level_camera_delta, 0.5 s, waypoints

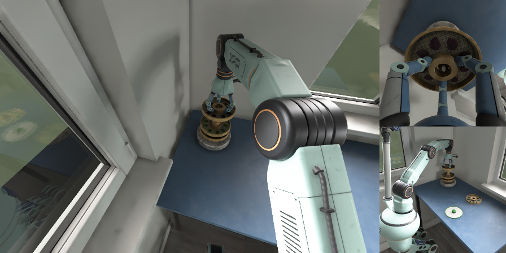R 129 443 509, 0 100 -1, -8 -1 -100, 51, tips 0 -33 146, 29 17 146, -29 17 146. Base. Camera 1437, 0 75 66, 100 0 0

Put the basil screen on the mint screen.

R500526500501500501485t500526489i468481483m531480483 B500500500
